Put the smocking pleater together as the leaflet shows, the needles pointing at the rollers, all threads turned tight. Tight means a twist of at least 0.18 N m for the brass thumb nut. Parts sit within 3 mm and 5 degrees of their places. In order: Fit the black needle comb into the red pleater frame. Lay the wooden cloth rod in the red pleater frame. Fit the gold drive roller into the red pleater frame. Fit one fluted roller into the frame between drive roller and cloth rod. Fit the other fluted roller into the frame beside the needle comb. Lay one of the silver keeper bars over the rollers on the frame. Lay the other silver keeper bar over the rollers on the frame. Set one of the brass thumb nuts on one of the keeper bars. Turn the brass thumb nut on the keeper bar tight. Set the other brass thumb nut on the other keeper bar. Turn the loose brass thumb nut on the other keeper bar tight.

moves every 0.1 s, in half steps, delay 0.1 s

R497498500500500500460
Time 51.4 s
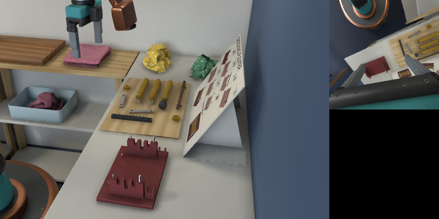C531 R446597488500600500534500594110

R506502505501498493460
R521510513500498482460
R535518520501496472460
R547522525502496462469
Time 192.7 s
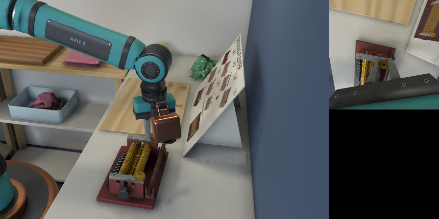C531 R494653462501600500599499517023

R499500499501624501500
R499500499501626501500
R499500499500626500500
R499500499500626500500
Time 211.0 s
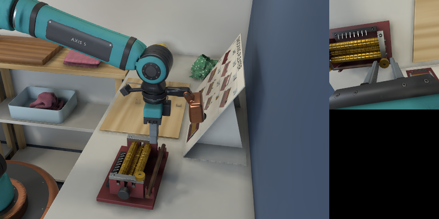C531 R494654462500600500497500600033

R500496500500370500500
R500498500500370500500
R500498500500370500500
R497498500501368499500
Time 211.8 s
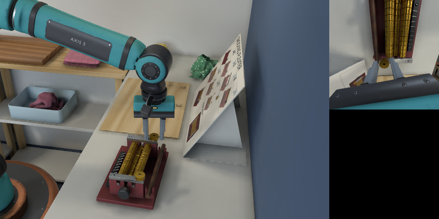C531 R494654462500600500401500487033

R499498499500370500500
R499498501500370500500
R499498501500394500500
R497496500499438501500
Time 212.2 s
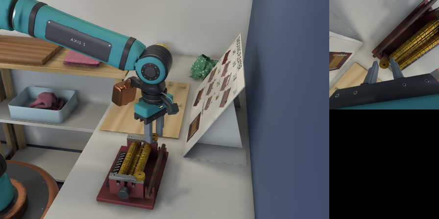C531 R494654462501600501442501418033

hold
hold
hold
R500498500500500500467
hold
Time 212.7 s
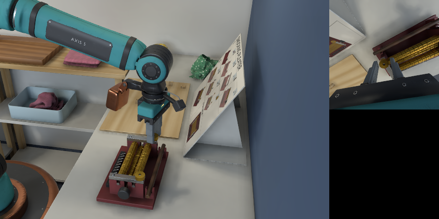C531 R494654462500600500457500410033

hold
hold
R499498499501508499500
R499498499501548499500
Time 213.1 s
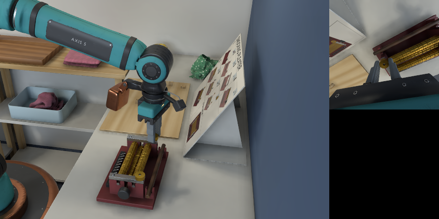C531 R494654462500600500457500410025

R499498499500592500500
R499498499500622500500
R497498500500630500500
R499498499500632500500
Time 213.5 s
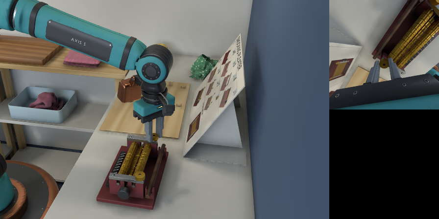C531 R494654462500600500416500446025

R499498499500632500500
R500498500500632500500
R500498500500630500500
R500498500500630500500
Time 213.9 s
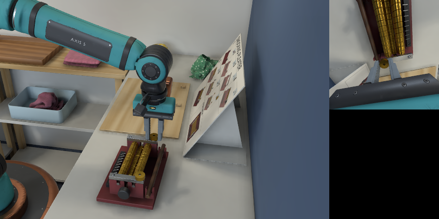C531 R494654462500600500404500527025

R500498500500630500500
R500498500500632500500
R500498500500632500500
R500498500500632500500
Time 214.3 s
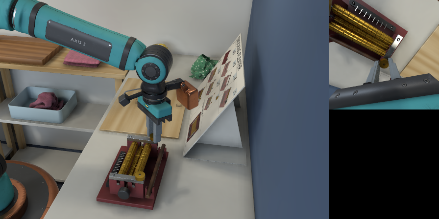C531 R494654462500600500455500589025

R500498500500632500500
R500498500500632500500
R500498500500630500500
R500498500500630500500
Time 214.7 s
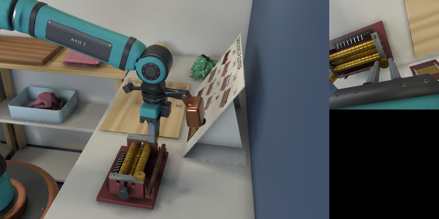C531 R494654462500600501537499593025

R499498499500630500500
R499498499500632500500
R499498499500632500500
R499498499499632501500
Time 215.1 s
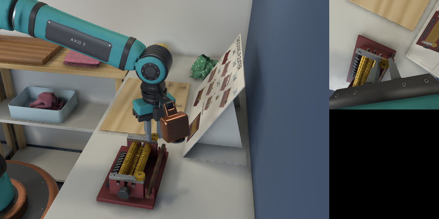C531 R494654462500600501594499535025

R499498499499630501500
R499498499499630501500
R499498499499632501500
R499498499501632501500
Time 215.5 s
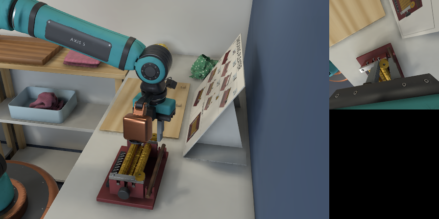C531 R494654462501600500584499445025

R499498499501632501500
R499498499501630501500
R499498499501624501500
R499498499501584501500
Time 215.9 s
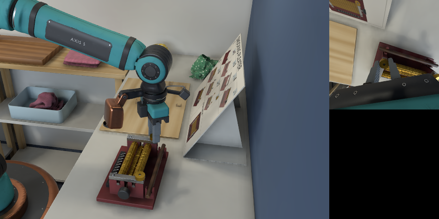C531 R494654462501600500526500403025

R499498499501540501500
hold
hold
hold
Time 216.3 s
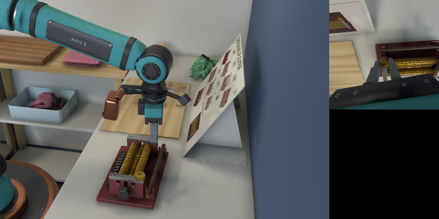C531 R494654462500600500499500400025

R499498499500500500510
R499498499500500500508
hold
hold
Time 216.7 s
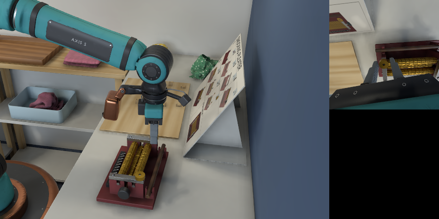C531 R494654462500600500498500400033

R497498500501476499500
R497498500501434499500
R497498500500398500500
R499498501500380500500
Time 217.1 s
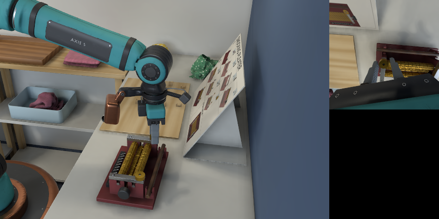C531 R494654462500600501522501403033

R499498501499376499500
R497496500499376499500
R497496500499376499500
R499498499500376500500
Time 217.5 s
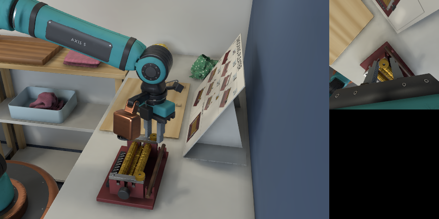C531 R494654462500600500585500447033

R500498500500376500500
R497498500500376500500
R497496500500376497500
R497498500500376497500
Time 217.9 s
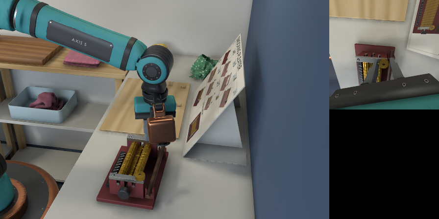C531 R494654462500600500594500533033

R499498499501376499500
R497498500500376500500
R497498500500376500500
R497496500500376497500
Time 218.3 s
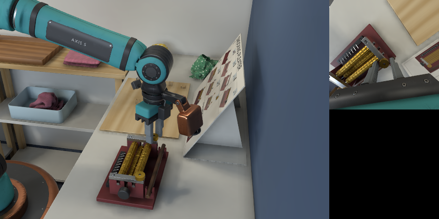C531 R494654462500600500552500586033

R500498500501376499500
R499498499501378499500
R500498500500378500500
R497496500500376500500
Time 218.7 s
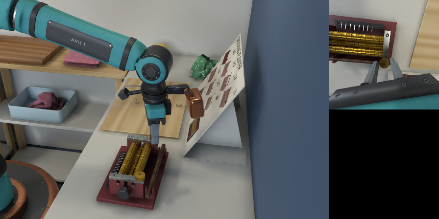C531 R494654462500600500466500594033

R497496500500376500500
R497498500500376500500
R499498499500400500500
R500498500500442500500
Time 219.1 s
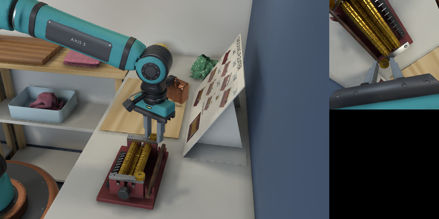C531 R494654462500600500414500551033

hold
hold
R497498500
hold
R497498500500500500467
